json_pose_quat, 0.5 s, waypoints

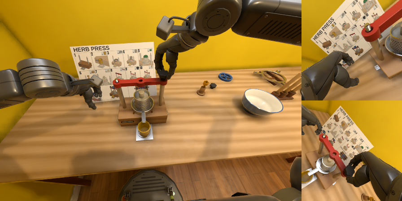R 432 -86 260, -1 1 -100, 89 45 -1, 29, tips 13 24 124, 24 69 125, 6 67 125, -10 41 60, -21 40 54. L 420 201 143, 0 1 -100, -100 0 0, 52, tips 15 -13 125, 24 -80 126, 7 -80 125, -10 -40 66, -22 -40 60. Base. Head -5 45. Camera 105 -8 488, 65 -6 -76, -8 -100 0
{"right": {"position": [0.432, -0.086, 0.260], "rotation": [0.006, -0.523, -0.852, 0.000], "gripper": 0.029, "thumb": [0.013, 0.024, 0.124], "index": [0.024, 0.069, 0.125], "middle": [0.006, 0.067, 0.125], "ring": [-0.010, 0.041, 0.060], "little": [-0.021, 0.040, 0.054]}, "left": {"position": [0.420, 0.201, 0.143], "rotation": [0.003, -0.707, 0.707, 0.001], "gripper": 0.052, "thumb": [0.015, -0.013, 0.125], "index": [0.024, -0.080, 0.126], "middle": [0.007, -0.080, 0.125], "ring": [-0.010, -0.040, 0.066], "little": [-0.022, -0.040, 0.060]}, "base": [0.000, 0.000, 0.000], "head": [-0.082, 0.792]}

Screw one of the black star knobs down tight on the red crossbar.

{"right": {"position": [0.432, -0.083, 0.261], "rotation": [-0.001, -0.870, -0.494, -0.003], "gripper": 0.014, "thumb": [0.020, 0.046, 0.118], "index": [0.022, 0.058, 0.123], "middle": [0.006, 0.058, 0.122], "ring": [-0.010, 0.042, 0.057], "little": [-0.021, 0.041, 0.052]}, "left": {"position": [0.419, 0.201, 0.143], "rotation": [0.002, -0.707, 0.707, 0.000], "little": [-0.022, -0.040, 0.059]}, "head": [-0.084, 0.792]}
